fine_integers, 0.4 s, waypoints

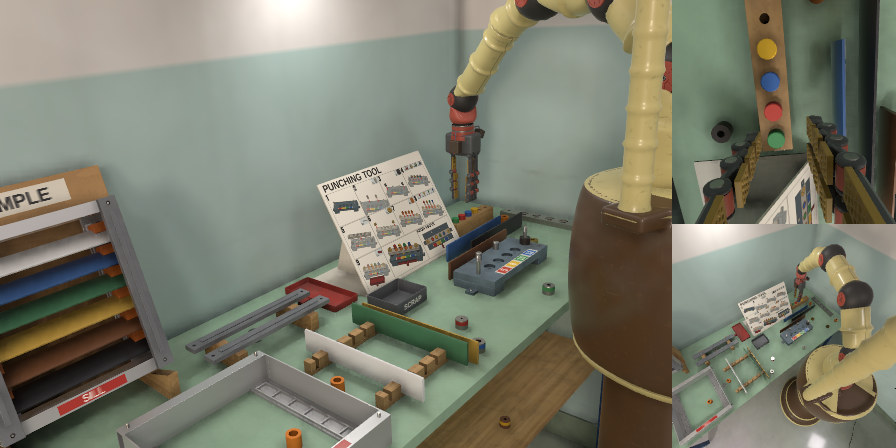R 759 -77 952, -1 1 -100, -95 -32 1, 42. Base. Camera -640 997 1483, 86 -40 -33, -44 -89 -7
75901,-7666,95238,-25472,18380,209,4224,0,0,0

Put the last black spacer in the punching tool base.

78044,-6820,93853,-20780,23506,842,3723,23,-14,-1
